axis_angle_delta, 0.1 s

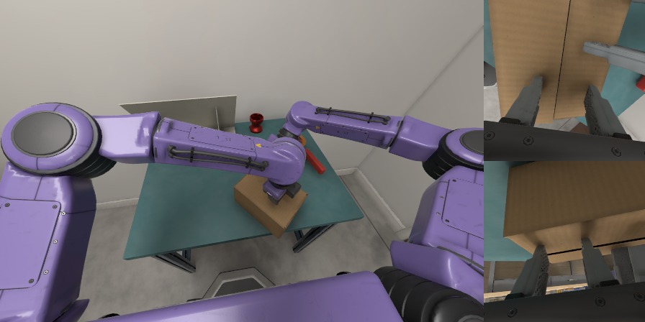R 439 -137 123, -39 54 -75, -80 -59 0, 44. L 353 -165 128, 17 -21 -96, 57 -77 27, 56. Base. Head -8 50. Camera 126 -11 572, 64 -9 -77, -14 -99 0

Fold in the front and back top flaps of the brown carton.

right position: -0.1 0.1 -0.4; rotation: -0.86 0.48 0.18 0.1; gripper: 4.4
left position: 0.2 -0.3 -1.1; rotation: 0.80 0.60 0.01 9.7; gripper: 6.0
base: 0.0 0.0 0.0
